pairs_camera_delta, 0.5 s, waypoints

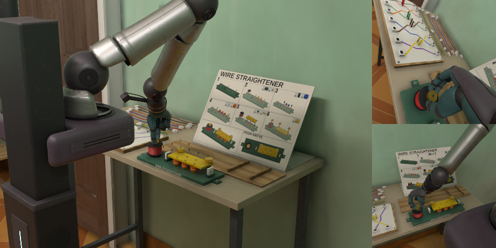R -109 52 1722, -2 95 30, 5 -29 95, 19, tips 14 28 124, 23 61 125, 6 63 125, -10 43 56, -22 42 51. Base. Camera 632, 0 -95 -30

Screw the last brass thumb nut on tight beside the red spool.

position x=+0 y=-1 z=+2 rotation rx=-0.5 ry=+70.1 rz=+21.1 grip=-15 thumb thumb_x=+2 thumb_y=+14 thumb_z=-4 index index_x=+0 index_y=-3 index_z=-1 middle middle_x=+0 middle_y=-5 middle_z=-2 ring ring_x=+0 ring_y=-1 ring_z=+0 little little_x=+0 little_y=+0 little_z=+0 | base forward=+0 left=+0 turn_left=+0.0
